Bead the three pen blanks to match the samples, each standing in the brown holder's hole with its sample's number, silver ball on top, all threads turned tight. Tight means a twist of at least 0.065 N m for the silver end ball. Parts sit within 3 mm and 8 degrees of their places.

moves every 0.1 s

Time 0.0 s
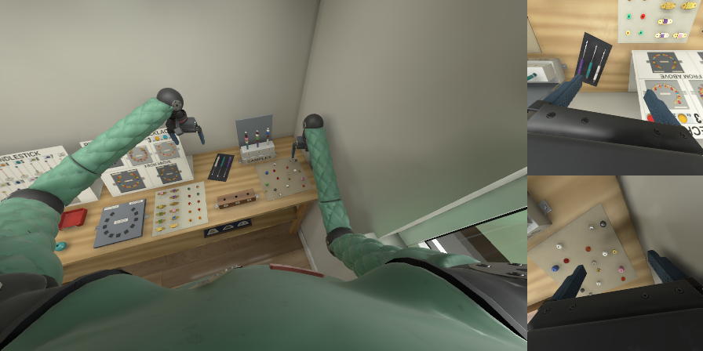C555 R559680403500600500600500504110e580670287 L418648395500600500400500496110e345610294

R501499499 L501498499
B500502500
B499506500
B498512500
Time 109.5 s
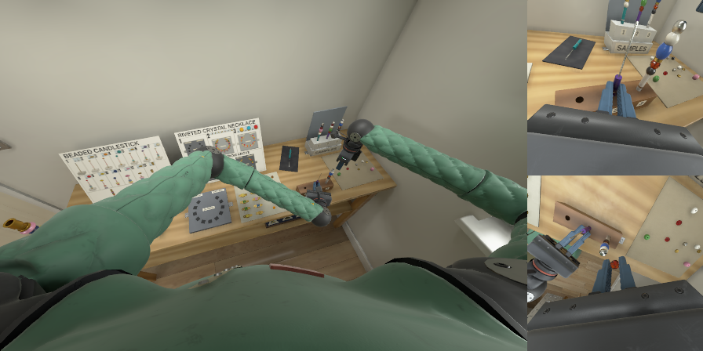C555 R590663372500600500558500581015e677602281 L572692368516533593599500483009e452619343

R456499489
R467501491
R476501493
R481502494
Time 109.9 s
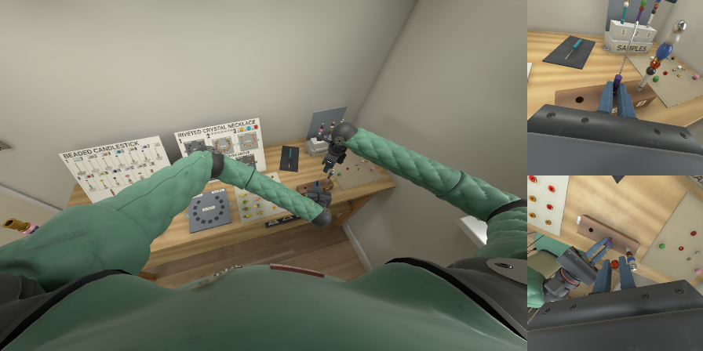C555 R576664369500600500558500581015e671609286 L572692367516533593599500483009e453619343

R486501496
R491500497
hold
R498499499
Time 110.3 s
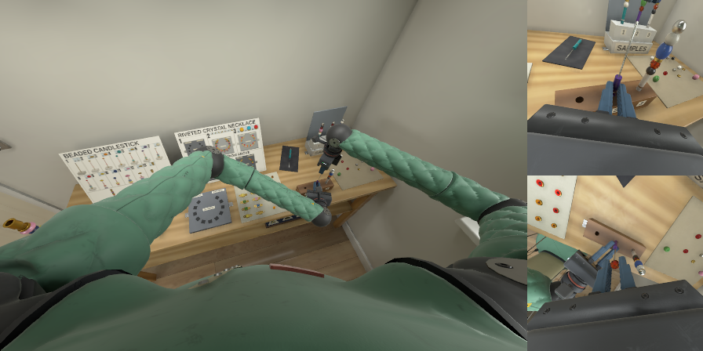C555 R572664367500600500558500581015e669612288 L572692367516533593599500483009e453619343

hold
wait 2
R499499498
R500501497
R500503496
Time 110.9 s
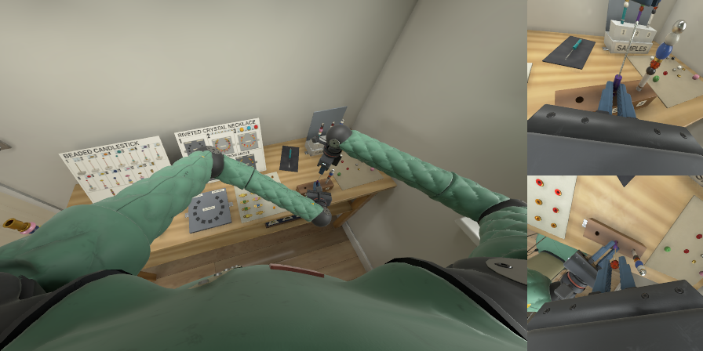C555 R572665367499600500558500581015e669612288 L572692367516533593599500483009e453619343

R500504497
R500504498
R500504499
R499505499
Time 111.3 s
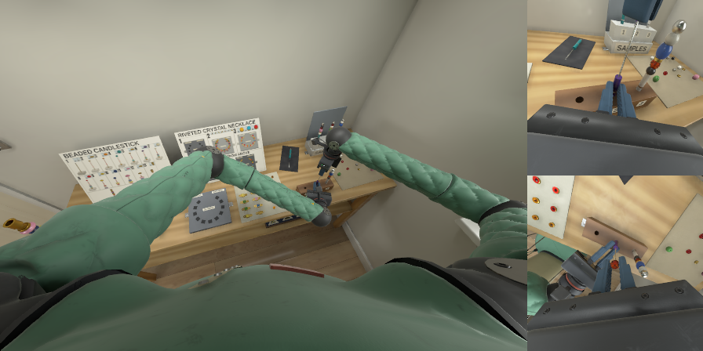C555 R572668367499600500558500581015e669612287 L572692367516533593599500483009e453619343

R499505499
R499503499
hold
hold
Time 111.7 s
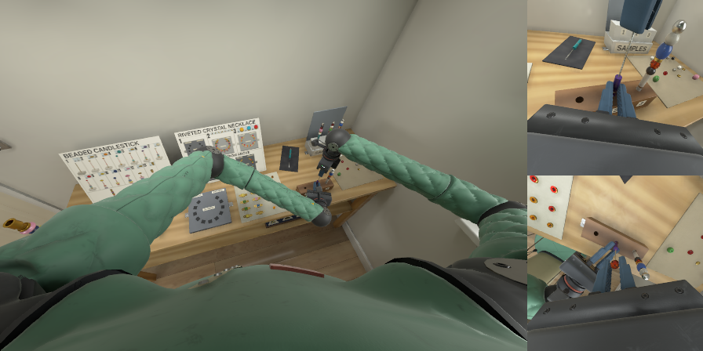C555 R572669367500600500558500581015e669613286 L572692367516533593599500483009e453619343

R499507499
R499516499
R499523499
R499524499
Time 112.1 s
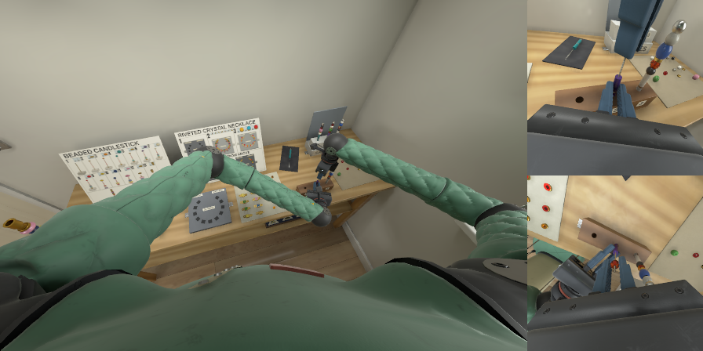C555 R572676367499600500558500581015e668615286 L572692367516533593599500483009e453619343

R499524498
R499522498
R499515499
R499509499
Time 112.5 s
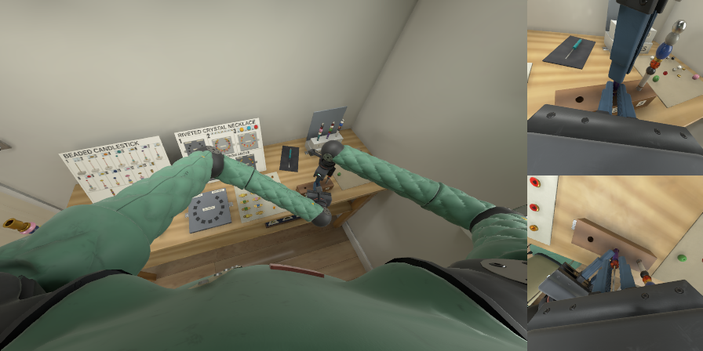C555 R572684367500600500558500581015e667618284 L572692367516533593599500483009e453619343

R499504498
hold
hold
R499499498500500500511
hold
